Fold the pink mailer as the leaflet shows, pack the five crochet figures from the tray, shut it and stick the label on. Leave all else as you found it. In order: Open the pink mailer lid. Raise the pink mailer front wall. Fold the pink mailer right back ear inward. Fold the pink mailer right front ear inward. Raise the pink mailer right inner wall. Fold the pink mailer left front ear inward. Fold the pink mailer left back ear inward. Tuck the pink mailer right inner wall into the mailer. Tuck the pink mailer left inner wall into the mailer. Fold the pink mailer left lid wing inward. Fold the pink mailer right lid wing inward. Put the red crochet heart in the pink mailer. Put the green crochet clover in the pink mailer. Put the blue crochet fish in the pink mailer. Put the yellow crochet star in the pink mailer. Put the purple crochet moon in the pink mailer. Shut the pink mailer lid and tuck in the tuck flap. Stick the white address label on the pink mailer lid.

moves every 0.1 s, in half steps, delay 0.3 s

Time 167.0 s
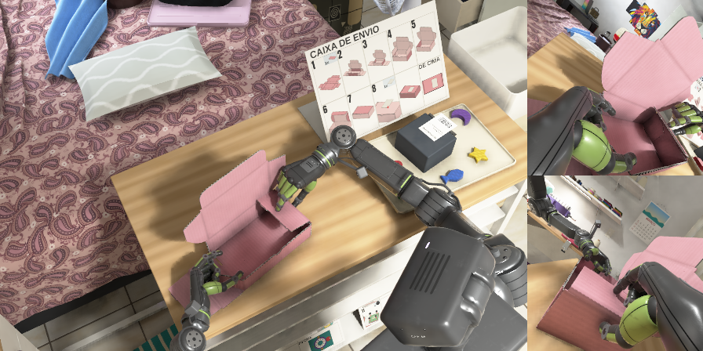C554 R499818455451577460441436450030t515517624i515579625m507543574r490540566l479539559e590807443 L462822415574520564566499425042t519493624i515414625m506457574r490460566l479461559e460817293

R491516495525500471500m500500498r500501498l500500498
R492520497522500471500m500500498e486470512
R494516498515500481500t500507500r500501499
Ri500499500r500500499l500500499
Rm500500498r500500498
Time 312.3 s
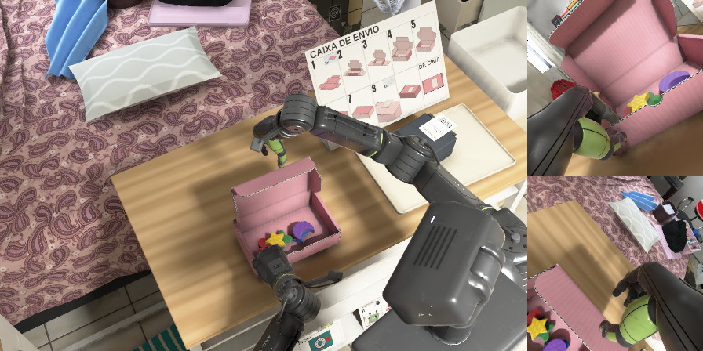C554 R491774461510599489435515575026t515519624i515575626m506543574r490540566l479539559e567762447 L489824416482591536542540418000t517462623i522450626m507455563r490457556l478458551e467808316

hold
hold
Lt502484494i497515493
R502500501
hold
R501498498
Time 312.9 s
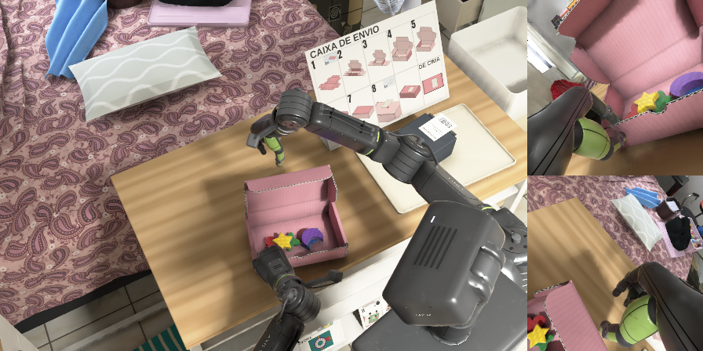C554 R490774462510599488435516575026t515519624i515575626m506543574r490540566l479539559e566762447 L489824416482591536541540418000t517462623i522450625m507455563r490457556l478458551e467808316

hold
Lt504482493i500516493
L507498500500488500500t505479491i501519491
L515498507500476500500t505478491
L523498510502470501500
L523498510500466503500t507478491
L521498509500466500500e551518552
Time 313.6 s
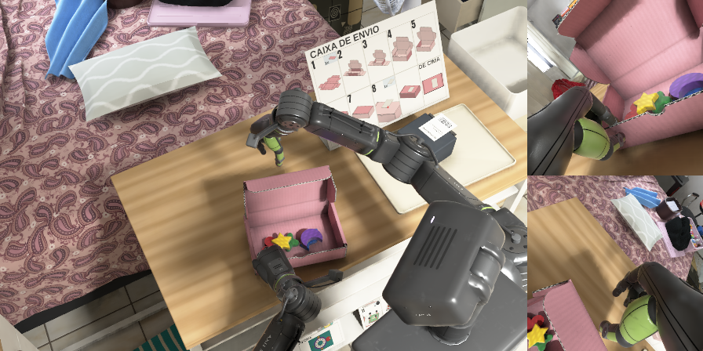C554 R490774462510599488435516575026t515519624i515575626m506543574r490540566l479539559e566762447 L489824416480591535544540420000t515462623i517450625m507455563r490457556l478458551e468809317

L520498507500468500500
L518496509500468503500
L518498509500468503500
L514498505500478500500
L507498500500490500500
